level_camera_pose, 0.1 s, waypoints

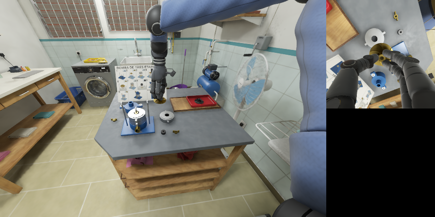R -19 315 568, 0 100 1, -46 1 -89, 8, tips 0 -17 176, 15 14 178, -15 14 178. Base. Head -12 36. Camera 506, 0 58 81, 100 0 0
R495579392500600501454501411008t500500500i500500500m500500500 B500500500 E500500

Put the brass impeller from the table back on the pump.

R483569387500600501454500411000t500509497i500493498m500492497 E505500
